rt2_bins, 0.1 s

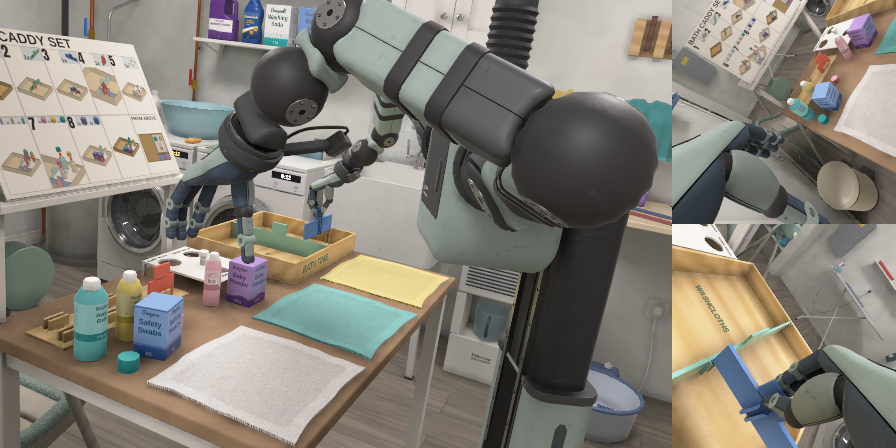R 293 -622 112, 1 2 -100, 97 -24 1, 0, tips 14 33 104, 18 45 106, 4 43 105, -10 40 102. L 409 275 285, 0 0 -100, -76 64 0, 81, tips 13 10 103, 18 -89 104, 3 -89 105, -11 -90 102. Base. Camera 309 889 480, -4 -97 -25, -99 1 12

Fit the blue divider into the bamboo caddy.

0 128 128 126 127 128 128 255 127 128 128 128 128 128 128 128 128 128 128 128 128 128 128 128 128 128 0 128 128 128 128 128 128 128 128 128 128 128 128 128 128 128
